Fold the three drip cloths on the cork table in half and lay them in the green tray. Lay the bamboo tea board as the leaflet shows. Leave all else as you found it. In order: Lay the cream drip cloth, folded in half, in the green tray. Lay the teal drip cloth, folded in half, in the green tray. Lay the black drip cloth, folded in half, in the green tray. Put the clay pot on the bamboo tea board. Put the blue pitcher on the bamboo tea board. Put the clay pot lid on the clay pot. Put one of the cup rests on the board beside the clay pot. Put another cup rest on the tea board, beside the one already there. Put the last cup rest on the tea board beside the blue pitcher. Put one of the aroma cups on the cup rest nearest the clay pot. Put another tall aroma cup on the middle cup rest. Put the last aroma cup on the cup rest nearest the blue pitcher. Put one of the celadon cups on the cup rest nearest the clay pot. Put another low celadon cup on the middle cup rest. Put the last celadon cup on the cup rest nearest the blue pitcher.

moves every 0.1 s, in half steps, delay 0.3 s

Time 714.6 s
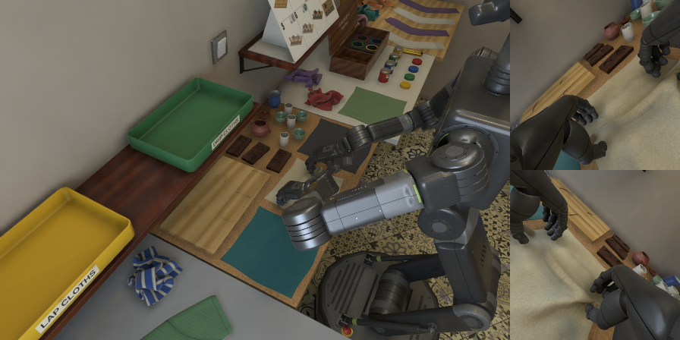C546 R562754494496600498405497531026t516530623i521568625m504575625r488569622l472571609e660704520 L536754459500600504576502435045t515482624i521422625m504422625r487421622l472419609e531668375

Rt499483502i500509500m500506501 Lt501504501m500501500
Rt499483501i500503500
Rt499483501m500503500 Lt501504500
R506510499t499483501
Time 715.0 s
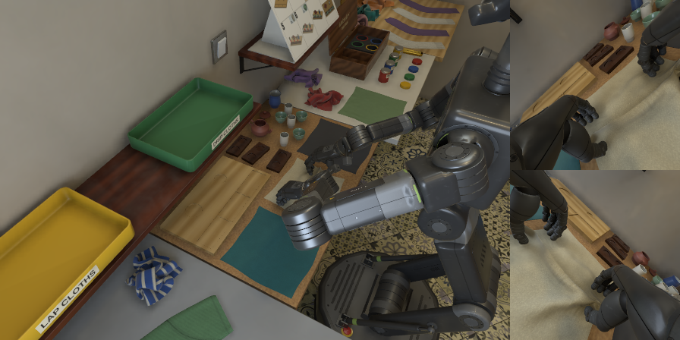C546 R562754494496600498405497532038t516525623i521577625m504578625r487578622l472580610e659704520 L536753459501600504576502435044t515482625i521423625m504422626r487422622l472420609e531668375

Rt499485501 Lt501505500
R506510499t499486500m500499500
Rt499498500m500499500r500496500l500497500 Lt500498500i500501500m500501500r500505500l500505500
Rt500512499i500495500m500497500r500495500l500495500 Lt501491499i500505500m500503500r500506500l500506500
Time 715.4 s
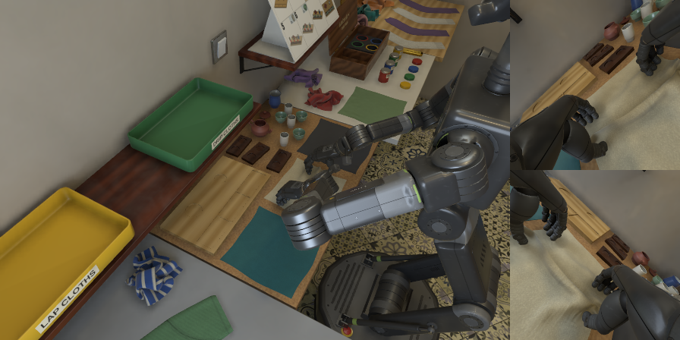C546 R562753495496600498405497532050t516516624i521581625m504582625r488581622l472583609e659704520 L536753459501600504576502435045t515483624i521423625m504423626r487422622l472420609e531668375

Rt501525496i500488499m500494499 Lt501484497i500508499m500505499
Rt503535491i500483497m500491498 Lt501483497i500508499r500503499l500503500
Rt503534491i500484497m500490498r500497500l500497500 Lt502483497i500508499m500507499r500503500l500503500
Rt501515496m500491499r500493500l500493500 L501508498500500500500t501494499i500504499r500504500l500504500
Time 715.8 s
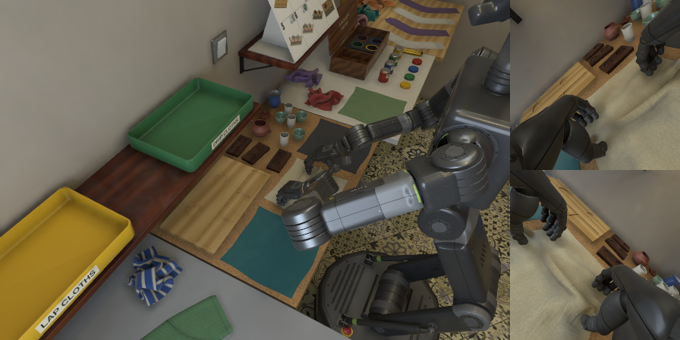C546 R562753494497600498405498532052t515513624i521580625m504581625r488578622l472580609e659704520 L536753459501600504576502435043t515482624i521425625m504423625r487426622l472424609e531668375

Rt499497503i500498501r500492500l500492500 Lt500501501i500502500r500505500l500505500
Rt499491505i500501501m500495501r500492500l500492500 Lt499505502m500504501r500505500l500505500
Rt499490504i500502501r500494500l500494500 Lt499506502i500498501m500503501
Rt499492503i500503501m500498501r500497500l500498500 L504506495498500499500t499506502r500501500l500501500
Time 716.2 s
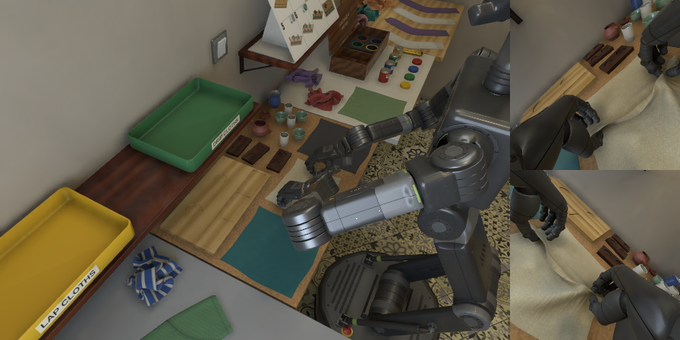C546 R562754495496600498405497532005t517547617i521562623m504572623r488573622l472575610e659704520 L536754459499600504576503435018t516464621i521434624m504428624r487430622l472429609e531669375

Rt499489502i500506501m500501501r500503500l500503500 Lt499508501i500497500m500501500r500497500l500497500
Rt499485502i500509501m500503501r500508500l500508500 Lt499510502i500496501m500499501r500493500l500493500
Rt499484502i500509501m500504501r500509500l500509500 Lt499511502i500496501r500493500l501493500
Rt499484502i500507501m500505501 Lt499511502m500498501
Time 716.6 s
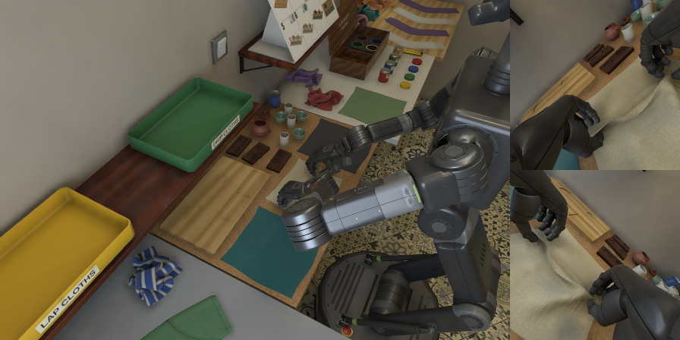C546 R562754495496600498405497532014t516537622i521563624m504570624r488565622l472567610e660704520 L536754459499600504576504435021t516467623i521433625m504430625r487435622l472433609e531669375

Rt499485502m500505501 Lt499512502
Rt500485502i500501500 Lt499513502m500497500l500499500
Rt500486502 Lt499514502
Rt500487502 Lt499515502
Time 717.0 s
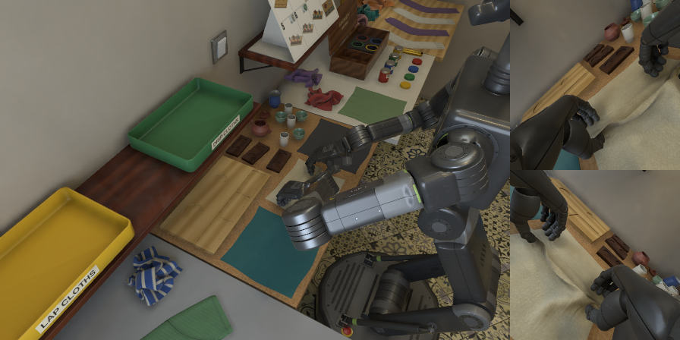C546 R562754495496600498405497532030t515527623i521573625m504572625r488574622l472576610e659704520 L536754459499600504576503435027t515471623i521429626m504429625r487428622l473426609e531669375

Rt499487501 Lt499515501m500499500
Rt500497501r500497500l501496500 Lt499513501i500501500m500503500r500501500l500502500
Rt500509498i500495499m500497499r500495500l501495500
Rt501519496i500490498m500494498 Lt500500501i500503499m500500499r500505500l500504500
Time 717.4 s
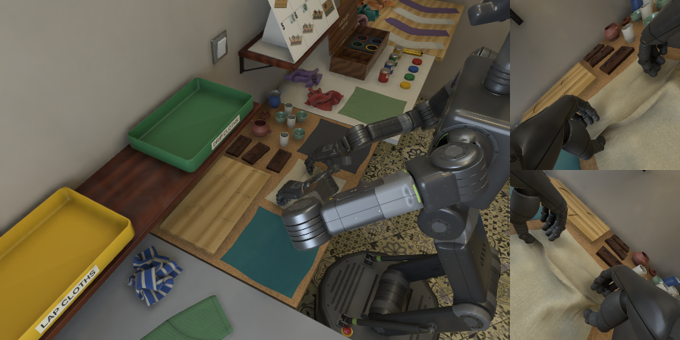C546 R562753495496600498405497532038t515521624i521574625m504576625r488574622l472576610e659704520 L536753459499600504576503435032t515474624i521429626m504427625r487427622l473425609e531668375

Rt502525493i500487497m500493498 Lt501492499i500505499m500500499r500506500l500505500
Rt502521495m500494499r500498500l500498500 Lt501487497i500507498m500501499
Rt501506499i500497500r500496500l500496500 L502510497t501502501i500498501m500501501r500497500l500498500
Rt499495503i500501502m500497501r500495500l500495500 Lt500505501i500496501l500496500
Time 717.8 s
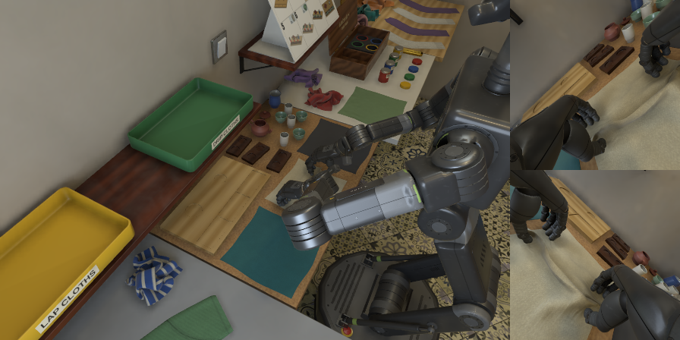C546 R562754494497600498405498532031t515525623i521569624m504573625r488570622l473572610e659704520 L536753459500600504576503435032t515477624i521430625m504429625r487429622l473428609e531668375

Rt499492503i500502501r500495500l500495500 Lt500508502i500495501
Rt499492503i500502501 Lt501508502
Rt500494502i500503501m500499501 Lt500504501i500501500m500501500r500501500l500501500
Rt499492502i500504501m500500501r500503500l500503500 Lt501500501i500503500r500506500l500505500
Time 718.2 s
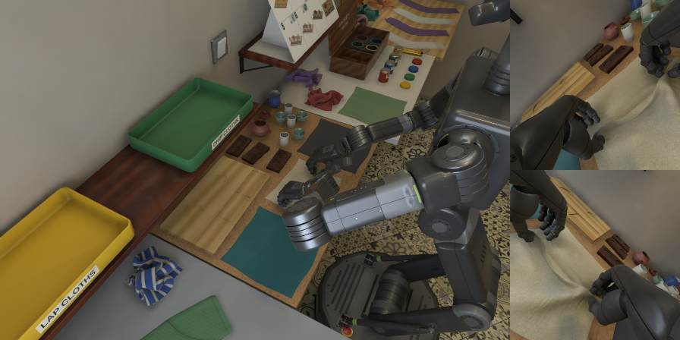C546 R562754494496600498405497532008t517542620i521562623m504569623r488566622l473568610e660704520 L536754459500600504576503435027t515472623i521432625m504430625r487430622l473428609e531668375

Rt499489502i500506501m500502501r500506500l500506500 Lt501495499i500505499m500502499r500507500l500506500
Rt499488502i500506501r500507500l500507500 Lt501492499i500505499m500503500l500505500
Rt499488502i500505501m500502501 Lt501495499m500502500r500503500l500503500
Rt500487502i500504501m500502501 Lt501498500i500501500l500502500
